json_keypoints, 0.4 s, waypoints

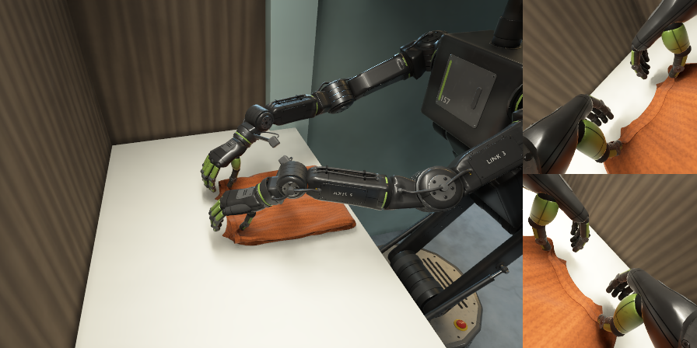R 742 -90 178, 22 9 -97, 90 37 24, 42, tips 15 18 124, 21 76 125, 4 76 126, -13 76 122, -27 78 109. L 741 70 179, 23 -10 -97, -90 36 -25, 42, tips 15 -18 124, 21 -75 125, 4 -76 125, -13 -76 122, -28 -78 110. Base. Camera 814 710 800, -19 -78 -59, -97 24 -1
{"right": {"points": [715.1, -101.4, 294.0, 714.2, -101.9, 170.0, 770.0, -78.8, 185.1], "thumb": [14.8, 18.3, 124.1], "index": [20.9, 75.8, 124.9], "middle": [4.0, 75.5, 125.5], "ring": [-12.7, 75.6, 121.9], "little": [-27.5, 78.1, 108.9]}, "left": {"points": [714.1, 81.9, 295.4, 713.1, 81.6, 171.4, 769.1, 59.1, 186.7], "thumb": [15.3, -18.0, 124.1], "index": [20.6, -74.9, 125.0], "middle": [3.7, -75.5, 125.3], "ring": [-12.6, -76.0, 122.1], "little": [-27.7, -77.7, 109.6]}, "base": [0.0, 0.0, 0.000]}

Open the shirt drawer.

{"right": {"points": [718.3, -108.0, 320.5, 726.0, -104.5, 196.8, 781.1, -82.3, 216.7], "thumb": [14.7, 18.5, 124.1], "index": [20.4, 76.7, 124.9], "middle": [4.0, 75.7, 125.6], "ring": [-12.7, 75.7, 121.9]}, "left": {"points": [716.9, 88.6, 323.0, 725.2, 85.3, 199.3, 780.3, 63.5, 219.4], "thumb": [15.2, -18.1, 124.1], "middle": [3.7, -75.4, 125.3], "ring": [-13.1, -76.6, 122.1], "little": [-27.8, -77.9, 109.6]}, "base": [-0.2, -0.1, 0.000]}
